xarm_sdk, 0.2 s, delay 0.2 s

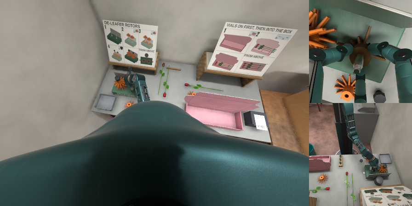R 565 174 114, 29 10 -95, -39 -89 -22, 30, tips 0 -22 152, 20 11 152, -21 12 152. Base. Camera 88 -1 863, 38 -1 -93, -2 -100 0
arm.set_servo_cartesian([565.1, 174.3, 113.9, -167.0, -12.8, -26.6])
arm.set_gripper_position(172)
arm.move_thumb(0.0, -22.4, 151.7)
arm.move_index(19.8, 11.5, 151.9)
arm.move_middle(-21.1, 12.2, 152.0)
base.move(0.0, 0.0, 0.0)

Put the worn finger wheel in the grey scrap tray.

arm.set_servo_cartesian([565.2, 174.3, 172.7, -167.0, -12.8, -26.6])
arm.set_gripper_position(87)
arm.move_thumb(0.0, -12.0, 147.5)
arm.move_index(4.6, 2.5, 144.4)
arm.move_middle(-5.2, 2.8, 144.4)
